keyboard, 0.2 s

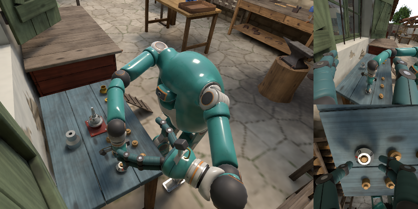R -120 793 459, 1 100 0, -51 1 86, 60, tips 0 -39 145, 12 38 146, -12 38 147. L -14 400 301, -78 7 62, 62 -2 78, 126, tips 0 75 145, 12 -74 147, -12 -74 147. Base. Camera 852, 4 68 73, 100 -6 0

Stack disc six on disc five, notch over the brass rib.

R> d3 f5 s5
